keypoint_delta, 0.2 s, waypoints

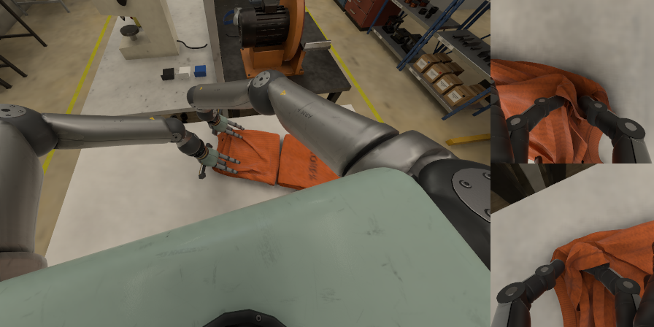R -107 695 535, 18 93 32, 96 -10 -24, 17, tips 0 -18 144, 23 94 136, 0 16 146, -23 94 136. L -122 695 331, 30 95 8, -93 28 23, 16, tips 0 17 145, 23 -94 137, 0 -17 146, -23 -96 135. Base. Camera 736, 0 90 44, 100 0 0

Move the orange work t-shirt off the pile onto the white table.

R497499501483502505515499497t500493501i500507494m500508501r500509493 L503497500471506506504502498t500509500i500496497m500493501r500493494 B500500500
